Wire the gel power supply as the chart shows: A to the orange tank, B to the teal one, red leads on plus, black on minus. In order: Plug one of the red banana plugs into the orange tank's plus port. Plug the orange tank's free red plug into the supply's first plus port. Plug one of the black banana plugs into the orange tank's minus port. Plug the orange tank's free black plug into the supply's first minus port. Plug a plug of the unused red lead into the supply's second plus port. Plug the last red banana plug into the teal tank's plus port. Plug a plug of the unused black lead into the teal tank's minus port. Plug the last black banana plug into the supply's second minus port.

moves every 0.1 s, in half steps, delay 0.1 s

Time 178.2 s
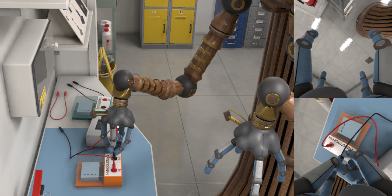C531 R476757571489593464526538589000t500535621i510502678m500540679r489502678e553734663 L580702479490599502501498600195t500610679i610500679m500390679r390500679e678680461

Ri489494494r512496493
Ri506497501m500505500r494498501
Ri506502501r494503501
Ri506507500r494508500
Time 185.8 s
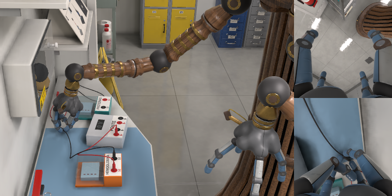C531 R414776630478597489442496582000t500535622i513500679m499546678r488500679e523713684 L580702479490599502501498600195t500610679i610500679m500390679r390500679e678680462

Rt500499499i498499500m501498502
Ri498498500m501496502
hold
Ri498500499
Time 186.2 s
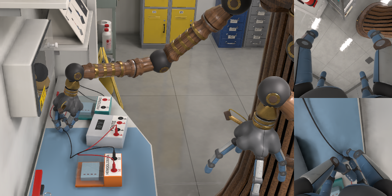C531 R414776630478597489442496582000t500534621i512499680m500544680r488500679e523713684 L580702479490599502501498600195t500610679i610500679m500390679r390500679e678680462

Ri498501498m500499500
Rt500501501i490502494m499500498r509500495
Ri487503492m499503498r512500493
Ri487503492m498504498r512500493
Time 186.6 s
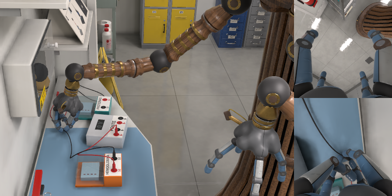C531 R414776630478597489443496582000t500534622i511500678m500544679r489500679e523713684 L580702479490599502501498600195t500610679i610500679m500390679r390500679e678680462

Rr512500493
Rt500499499m499502501
Ri488501493m500500502r513498493
hold
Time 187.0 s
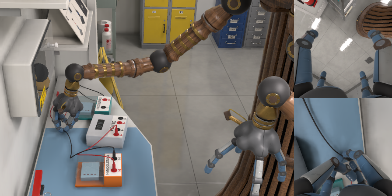C531 R414776630478597489442497582000t500534621i510501678m499547678r489501678e523713684 L580702479490599502501498600195t500610679i610500679m500390679r390500679e678680462

hold
hold
Rt500501501i492499496m502497500r509499495
Ri490499495m503495499r512499494
Rm503494499r512499493
